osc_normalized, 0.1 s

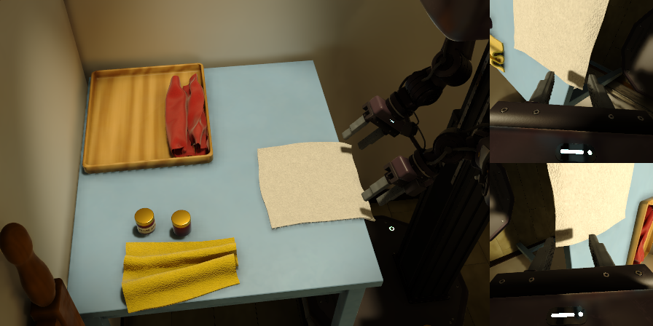R 157 -103 40, 66 0 -75, 75 0 66, 52. L 158 82 39, 65 0 -76, -75 -18 -64, 51. Base. Camera 547 810 1039, -8 -65 -75, -99 12 0

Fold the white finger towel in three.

[-0.007, 0.001, -0.052, 0.005, -0.020, 0.000, 0.05, -0.006, -0.001, -0.052, 0.005, -0.009, -0.002, 0.07, 0.000, 0.000, 0.000]
